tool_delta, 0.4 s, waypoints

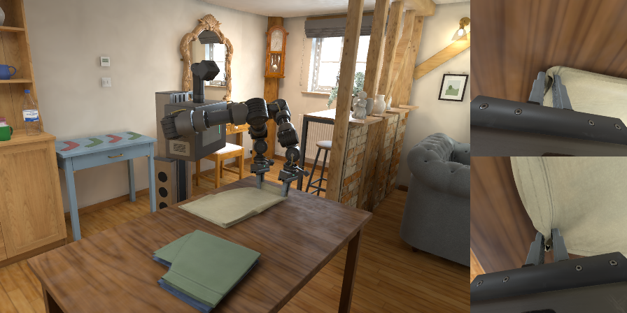R 151 595 1514, 5 98 -18, -65 -11 -75, 15. L 264 596 1420, -13 99 -4, -65 -11 -75, 14. Base. Camera 612, 1 28 96, 100 -3 0

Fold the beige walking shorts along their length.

R500505503499499500491 L500504504499499501491 B500500500
